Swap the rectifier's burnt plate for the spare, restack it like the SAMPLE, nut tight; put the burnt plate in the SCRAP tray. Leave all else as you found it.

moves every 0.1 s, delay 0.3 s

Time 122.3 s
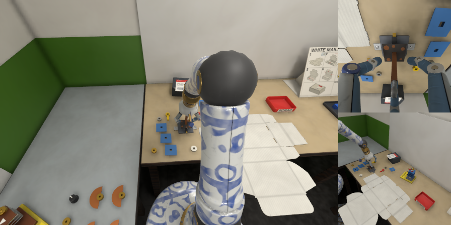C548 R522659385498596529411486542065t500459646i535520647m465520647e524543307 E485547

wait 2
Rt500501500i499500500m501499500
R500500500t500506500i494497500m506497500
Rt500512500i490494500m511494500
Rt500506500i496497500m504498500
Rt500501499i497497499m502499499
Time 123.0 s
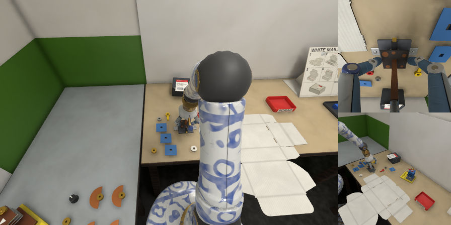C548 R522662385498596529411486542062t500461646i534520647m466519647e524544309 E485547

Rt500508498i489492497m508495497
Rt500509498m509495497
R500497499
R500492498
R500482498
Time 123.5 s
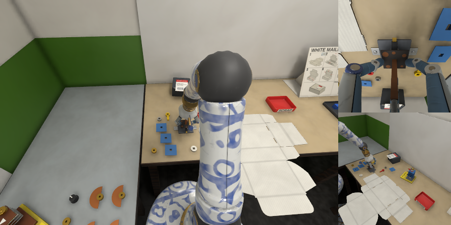C548 R522661385498596529411486542045t500467646i527518646m478513645e524544309 E485547

R500472499
R500467500
R501465500
R501464500
R500464500
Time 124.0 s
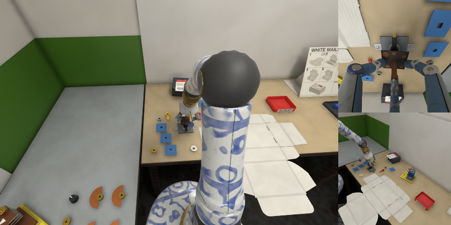C548 R522651384498596529411485542042t500467646i525519646m481511644e525541302 E485547

R500465500
R500465501
R508471506
R519480513
R530492522
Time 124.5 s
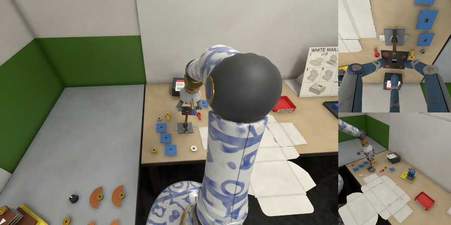C548 R522632384498596529411485542042t500468646i525519646m481511644e526537292 E485547

R538503528
R542511530e506513532
R542515530501500500500e508515533
R540517529e511517533
R541520529501500500500
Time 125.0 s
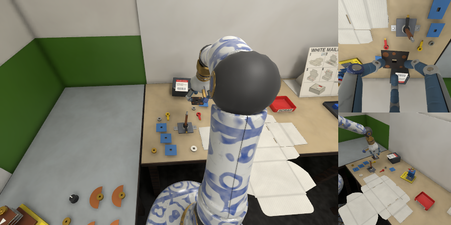C548 R539629396498596528411486542042t500468646i525519646m481511644e529541302 E485547

R539524528
R537527527
R534531525
R532535523
R527540519
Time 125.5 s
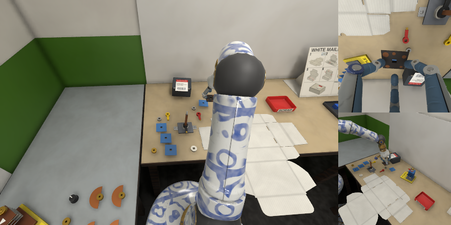C548 R559640411498596529410485542042t500468646i525519646m481511644e537552320 E485547

R521544515
R514541510
R506534505
R501524501
R500516500
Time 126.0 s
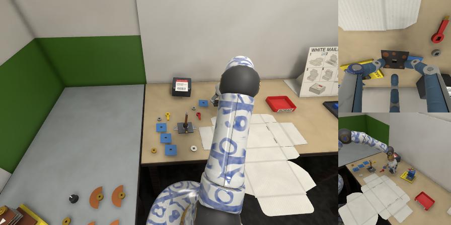C548 R572661420498596529410485542042t500468646i525519646m481511644e546566333 E485547

R500509500t500504499i497495498m498501501
Rt500498500i503498500m491505502
Rt500493500i509501500m486508502
Rt500491501i510502501m486508502
Rt500492500i510503500m491505501
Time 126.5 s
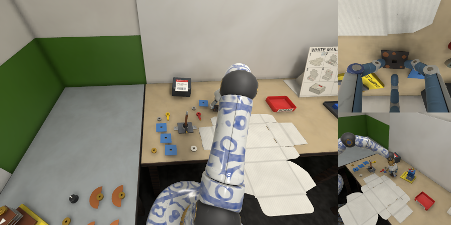C548 R573669420498596529410485542044t500467646i525518646m478513645e547570335 E485547

Rt500494500i505502500
Rt500498500i502501500
Rt500501500
Ri499500500
hold
hold
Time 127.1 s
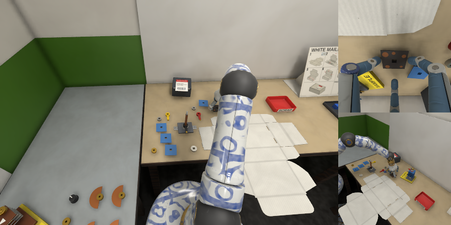C548 R573669420498596529410485542067t500458646i536521647m465520646e547570335 E485547

R500493500
R497485502500501500500
R486481510500505500500
R473482519500508500500
R464489526500509500500
R463497527500510500500
R473506520500508500500
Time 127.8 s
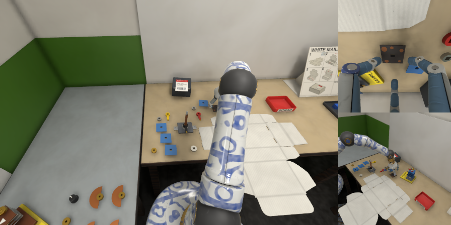C548 R569663423499596530412485546066t500459646i536521647m465520646e542569336 E485547

R485510511500504500500
R495507504
R499503501
hold
hold
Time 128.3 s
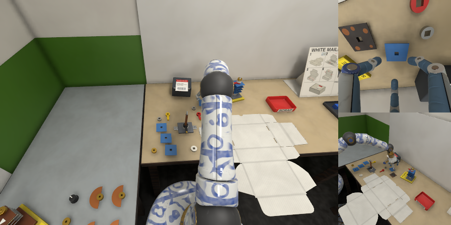C548 R556664433503596529419486557066t500459646i536521647m465520646e534575341 E485547

R499505499
R498509498500501500500
R498511498
R499510498
R499506499
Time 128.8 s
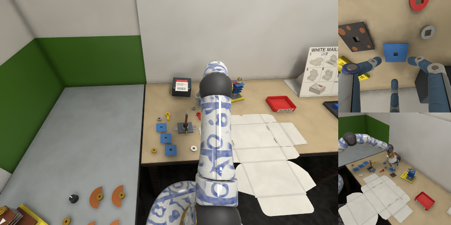C548 R555665433503596529419485557066t500459646i536521647m465520646e534576341 E485547

hold
R500500500
Rt500505500i495497500m505497500
Rt500511500i490494500m510495500
Rt500512500i490494500m510494500
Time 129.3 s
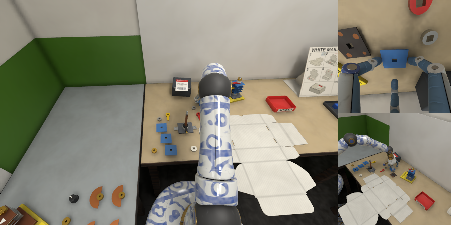C548 R555669432503596529419485557066t500459646i536521647m465520646e534576341 E485547

Rt500503499i496497499m503498499
Rt500506498i492494497m507496497
Rt500506498i491493497m507496498
R500498500
R500492500
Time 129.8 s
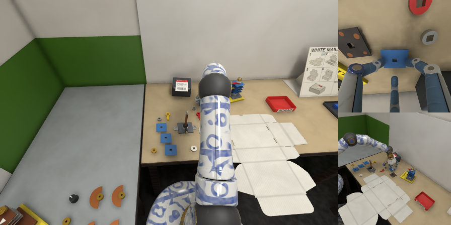C548 R555669432503596529419485557048t500467646i528518646m475515645e534576341 E485547

R499481499500499500500e496491495
R497470496500497500500e495485491
R493464489500496500500
R489461481500496500500
R483461475500496500500
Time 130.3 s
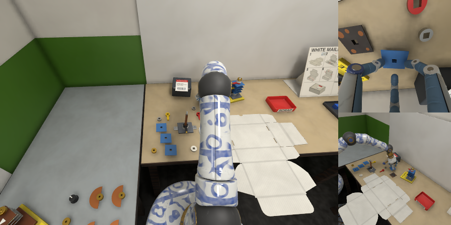C548 R554662431503596529418485556042t500467646i525519646m481511644e533573339 E485547

R479465470500495500500
R477470466499495500500
R476474463499495500500
R475478462499495500500
R473481461499495500500
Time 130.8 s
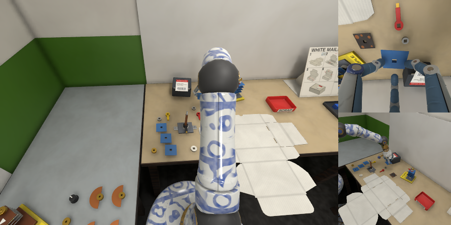C548 R545643418500595530414485549042t500467646i525519646m481511644e529555324 E485547

R473484460499495500500
R472487459499495500500
R473491459499496500500
R475495462499496500500
R480500470499496500500
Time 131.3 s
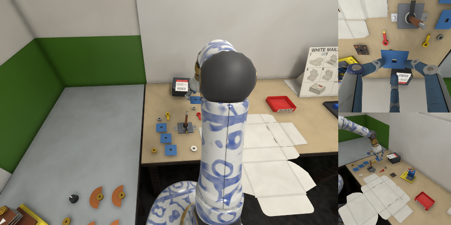C548 R531633398498595530410485541042t500467646i525519646m481511644e525542304 E485547

R488505482
R494507491
R498504497
hold
R500500500
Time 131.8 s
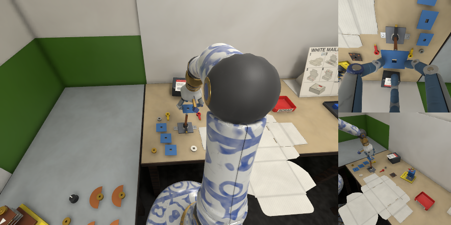C548 R522634384497595530408485537042t500467646i525519646m481511644e525537293 E485547

hold
R500501501
R499501502
R499504502
R499509501
R500513500
R500515500
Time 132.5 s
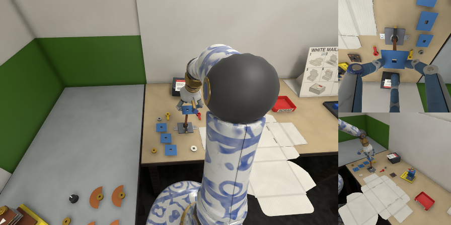C548 R522634385497596529408486537042t500467646i525519646m481511644e525538294 E485547

R500515500
R500516500
R500520500
R500527501
R500531501
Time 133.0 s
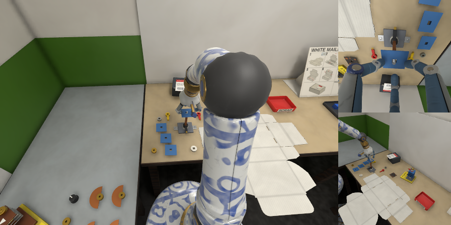C548 R522642385497596529408486537042t500467646i525519646m481511644e524539298 E485547

R500532501
R500528501500502501500
R501521501500505501500
R501512500500505500500t500506499i495494498m498501500
R500505500t500500499i501497499m493504501
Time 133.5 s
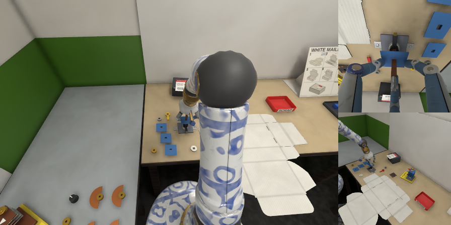C548 R522657385497596529408486537042t500467646i526518647m481511644e523543307 E485547

R500502501500501500500t500494500i507501500m487508502
R500501501t500492500i509503500m486508502
Rt500492501i510503501
Rt500493501i507503501
Rt500497500i502501500
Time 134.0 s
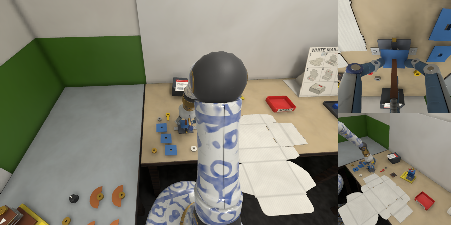C548 R522661385498596529411485542052t500465646i529518646m472516646e522544309 E485547

Rt500501500
hold
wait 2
R500494500t500503500i498499500m502499500
R500486500t500508500i493496500m507496500
R500476499t500512500i490494500m510494500
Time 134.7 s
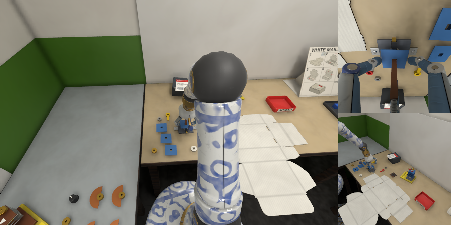C548 R522661385498596529411485542066t500459647i536521647m465520647e522544308 E485547

R500466500t500511500i490494500m510494500
R500458500t500503499i496498499m504498499
R500454500t500506498i492495497m508495497
R500452500t500501500i500499500m500500501
R502454503499500500500t500503500i497498500m503498500
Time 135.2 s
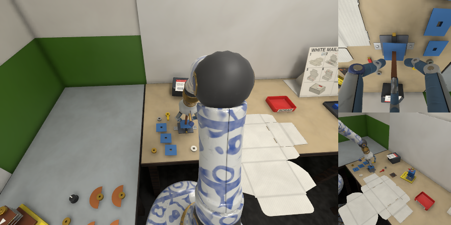C548 R522650385498596529411485542043t500472647i526515647m475515647e523540300 E485547

R509472519496500499500t500505498i494497498m506497498e496504510
R517493536494500499500t500499500i500501500m501500500
R519513545492499500500t500498501i502501501m498501501
R521523543492499500500
R520531540493500499500
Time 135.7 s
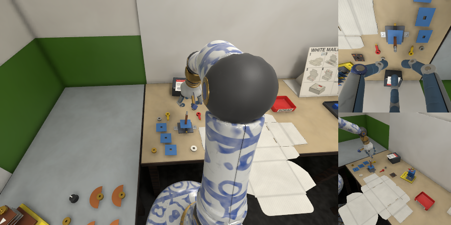C548 R525629390499597526410487543030t500477645i520511645m481511645e523540301 E485547

R517536537493500499500
R514541531493500500500
R512545526493500500500
R509547519494500499500
R506545513495499499500
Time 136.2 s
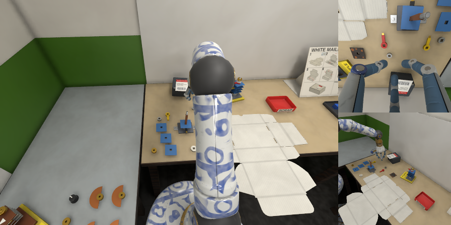C548 R535643410499599511410495543037t500473646i523513646m478513646e524559329 E485547

R503534506497500500500
R501522502498500500500
R500510500
R500504500
R500500500
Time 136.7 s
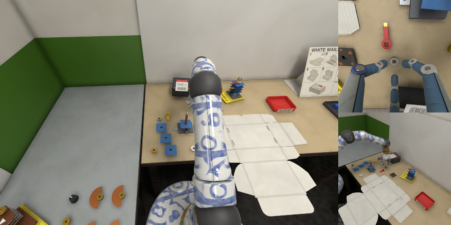C548 R538665417500600501410499544037t500473646i523513646m478513646e527576341 E485547

hold
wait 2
R500505500
R500511500
R500513500
R500512500
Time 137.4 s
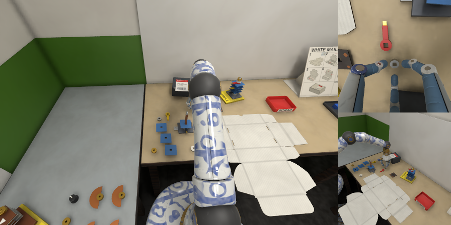C548 R538667418500600500410500543037t500473646i523513646m478513646e527576342 E485547

hold
R500502500
Rt500504500i497498500m503498500
hold
Ri497498500
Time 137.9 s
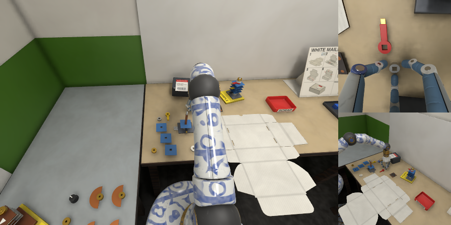C548 R538671418500600500410500543036t500474646i523513646m478513646e527578343 E485547

Rt500504500i497498500m503498500
Rt500504500i497498500m503498500
Rt500505500i496498500m503498500
Rt500505500m503498500
Rt500505500i496498500m503498500
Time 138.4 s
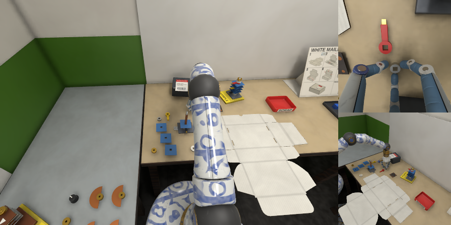C548 R538671418500600500410500543028t500477647i519510646m482511646e527578343 E485547

Rt500505500i496498500m504498500
Rt500506500i500501500m500501500
Rt500503499i497499499m503499499
Rt500505497i493496496m507496496
R498500500t500505497i492495496m508495496
R498493500
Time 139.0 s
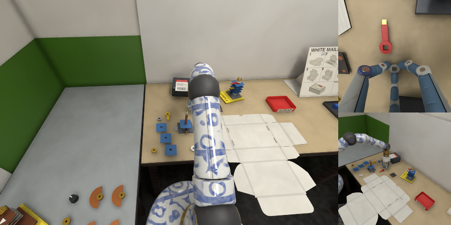C548 R539671418501600500410501543022t500482647i516510647m484510647e527578343 E485547

R499480499
R498465496500501500500
R496457489
R492454481500501500500e491468477
R489455472500501500500
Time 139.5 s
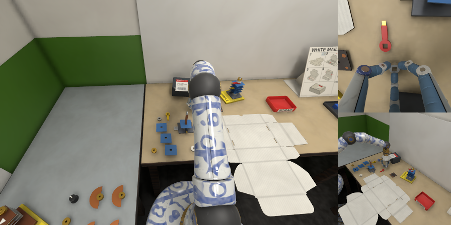C548 R538663417500600500410500544020t500482646i515508646m485509646e526574340 E485547

R486459466499501500500
R484464461499501500500
R483470458499502500500
R482477455
R482484455499501500500
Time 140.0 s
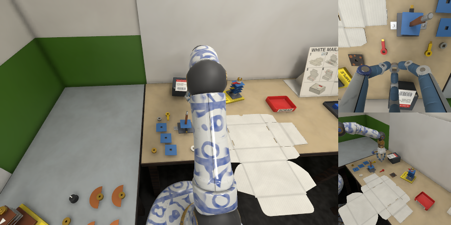C548 R532641402500600501411500545020t500482646i515508646m485509646e522555324 E485547

R485493463
R490503476
R495507489
R498504496
hold
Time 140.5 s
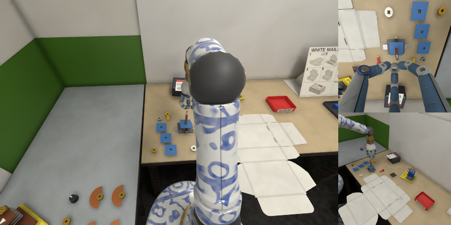C548 R524635383500600501412500547020t500482646i515508646m485509646e521543306 E485547

hold
hold
R499502500500498500500
R498504500500496500500
R499507500
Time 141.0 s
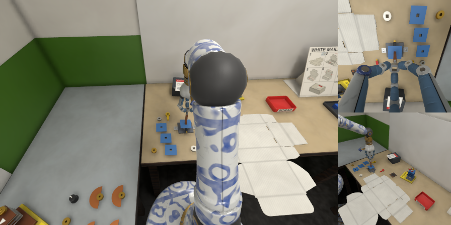C548 R523636381500600500412500547020t500482646i515508646m485509646e521543306 E485547

R500510500
R500513500500499500500
R500515500
R500515500
R500516500
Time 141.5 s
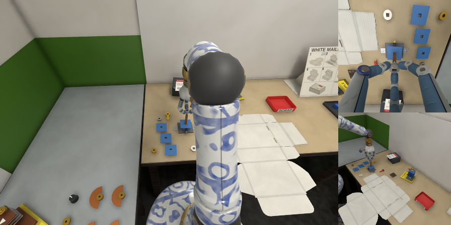C548 R523640382500600500410500543020t500482646i515508646m485509646e520544307 E485547

R500521499
R500526500
R500529501i493498497
R500529500
R500524500
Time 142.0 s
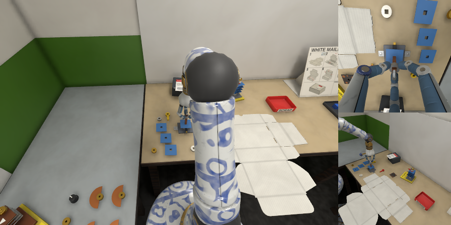C548 R523651381500600500410500543020t500482646i515508646m485509646e519546311 E485547

R500515500t500504499i494498498m505498498
R500507500t500501499i498499499m502499499
Rt500499500i501500500m499500500
Rt500499500i501501500m499501500
Rt500498500i502501500m498501500
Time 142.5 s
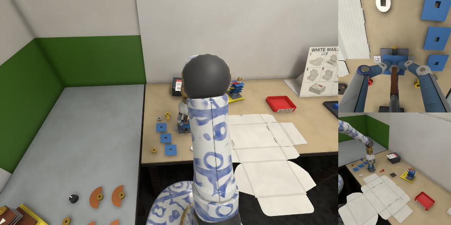C548 R522662381500600500410500543020t500481647i516509646m484509646e519549316 E485547

Rt500497500i502502500m498501500
Rt500494500i505503500m495503500
Rt500493500i505503500m495503500
Rt500493500
Rt500495500
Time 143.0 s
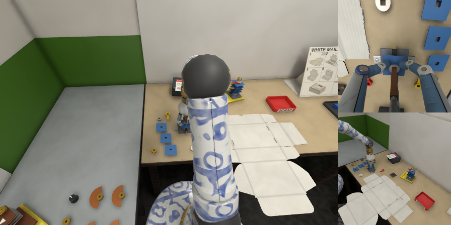C548 R522662381500600500410500543027t500478646i519511646m482510646e519549316 E485547

hold
Rt500501500
Ri497499499m502499499
Rt500506499i493496498m507497498
hold
R500499500t500497500i506504501m494504501
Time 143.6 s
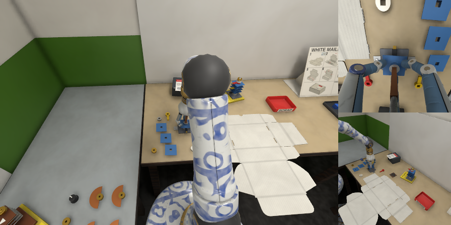C548 R523662381500600500410500543036t500472646i522512646m478512646e519549316 E485547

R500494500t500489501i514508502m486508502
R500487500t500484501i518510502m482510502
R500478500
R501469500
R500461500
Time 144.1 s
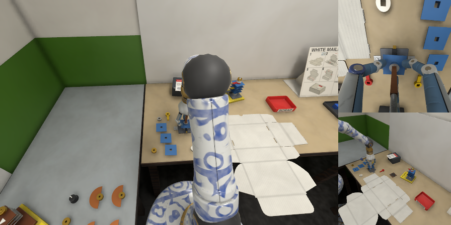C548 R522659381500600500410500543052t500465647i529517647m471517647e519549315 E485547

R500455500
R500453500e500490483
R498456498
R489471484503501500500
R481490469506502501500
